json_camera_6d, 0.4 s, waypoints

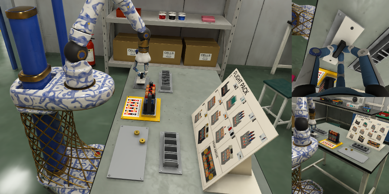R -20 -138 1367, -4 84 53, 100 7 -5, 14, tips 0 -18 147, 11 9 145, -11 8 145. Base. Camera 658, 4 -85 -53
{"arm": {"position": [-0.020, -0.138, 1.367], "rotation": [0.081, -0.530, 0.844, 0.996, 0.074, -0.049], "gripper": 0.014, "thumb": [0.000, -0.018, 0.147], "index": [0.011, 0.009, 0.145], "middle": [-0.011, 0.008, 0.145]}, "base": [0.000, 0.000, 0.000]}

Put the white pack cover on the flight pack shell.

{"arm": {"position": [-0.020, -0.145, 1.361], "rotation": [0.081, -0.528, 0.845, 0.996, 0.075, -0.049], "gripper": 0.000, "thumb": [0.000, -0.008, 0.142], "index": [0.007, 0.001, 0.142], "middle": [-0.007, 0.000, 0.142]}, "base": [0.000, 0.000, 0.000]}
